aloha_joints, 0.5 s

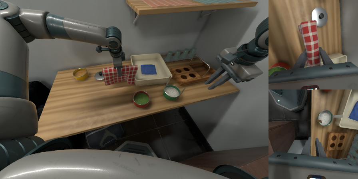R joints 134 61 -122 131 -80 81 -41, 474 -326 205, 16 -4 -99, 95 27 14, 20. L joints 108 37 -110 115 83 -77 7, 608 184 122, 27 9 -96, 91 30 28, 52. Torso joints 629. Base. Head 8 52. Camera 130 10 547, 61 9 -79, 14 -99 0
[1.893, 0.638, -1.921, 2.009, 1.448, -1.350, 0.123, 0.41, 2.333, 1.063, -2.126, 2.292, -1.391, 1.415, -0.715, 0.15, 0.629, 0.000, 0.000, 0.000, 0.140, 0.908]

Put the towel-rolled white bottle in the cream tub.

[1.852, 0.304, -1.895, 1.776, 1.384, -1.352, 0.219, 0.23, 2.334, 1.065, -2.126, 2.293, -1.390, 1.415, -0.715, 0.15, 0.629, 0.000, 0.000, 0.000, 0.140, 0.908]
